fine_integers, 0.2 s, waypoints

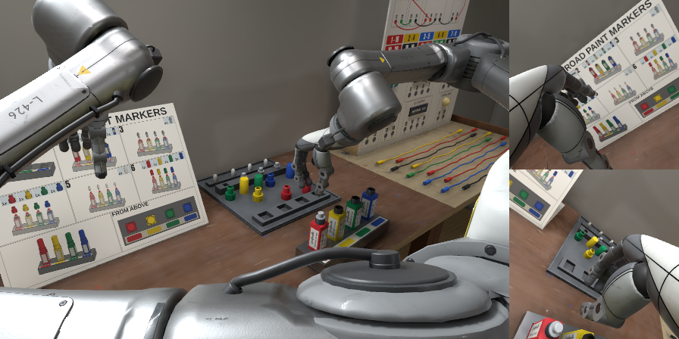R 510 -156 157, 3 -9 -100, 100 -8 4, 25, tips 15 30 134, 26 71 136, 7 71 136, -11 43 70. L 634 228 274, 0 0 -100, -100 0 0, 104, tips 9 10 133, 25 -112 135, 7 -113 135, -11 -113 131. Base. Camera 41 371 530, 70 -56 -44, -61 -79 3
51012,-15641,15729,22533,20676,-582,2455,1518,3004,13420,2555,7075,13581,711,7083,13553,-1064,4300,7040,63443,22815,27448,22206,-22206,-9,10370,877,991,13309,2492,-11246,13485,651,-11257,13531,-1138,-11329,13127,0,0,0

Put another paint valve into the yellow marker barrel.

56148,-17652,15934,23050,20238,-473,2430,1518,3104,13420,2554,7097,13582,708,7106,13552,-1063,4296,7119,63488,22779,27416,22211,-22210,-16,10370,877,991,13309,2492,-11246,13485,651,-11257,13531,-1139,-11329,13127,4,4,-2
